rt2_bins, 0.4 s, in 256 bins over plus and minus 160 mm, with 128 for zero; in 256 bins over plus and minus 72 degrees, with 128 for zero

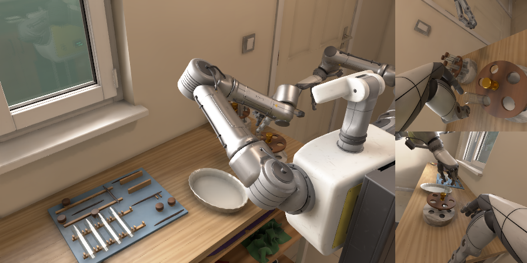R 560 -367 1025, -25 28 -93, 35 92 18, 104, tips 9 -10 133, 25 112 135, 6 113 135, -11 113 131. L 520 -87 1034, 23 33 -91, -85 52 -3, 16, tips 15 -27 134, 17 -73 134, 6 -47 79, -11 -44 71. Base. Camera -424 741 1799, 73 -42 -54, -51 -86 -1

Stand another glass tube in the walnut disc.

0 128 128 128 128 128 128 0 128 128 128 128 128 128 128 128 128 128 128 128 138 210 139 118 138 158 214 128 129 128 128 126 129 128 128 128 128 128 129 128 128 128
